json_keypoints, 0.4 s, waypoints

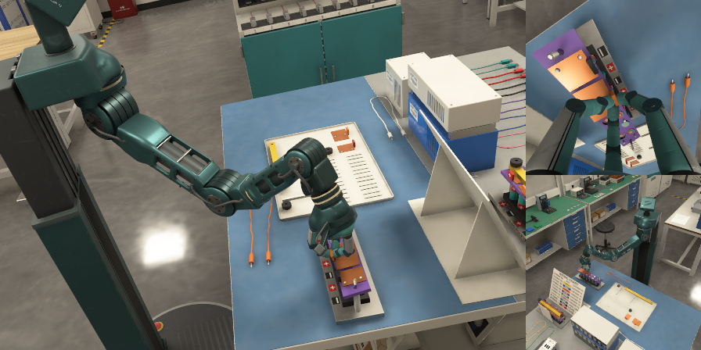R 454 -402 113, -1 17 -99, -36 92 16, 2, tips 0 -6 150, 11 7 152, -8 4 151. Base. Camera 202 -1139 880, 15 81 -57, 94 -29 -18
{"arm": {"points": [455.5, -422.1, 231.2, 458.2, -412.2, 111.1, 450.2, -391.5, 114.8], "thumb": [0.0, -6.5, 149.7], "index": [11.4, 6.6, 152.3], "middle": [-7.7, 4.5, 150.5]}, "base": [0.0, 0.0, 0.000]}

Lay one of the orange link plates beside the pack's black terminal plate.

{"arm": {"points": [459.0, -422.2, 231.0, 460.9, -410.8, 111.2, 453.8, -392.4, 114.5], "thumb": [2.0, 0.3, 146.4], "index": [-8.6, -8.4, 137.3], "middle": [0.4, 5.1, 147.4]}}
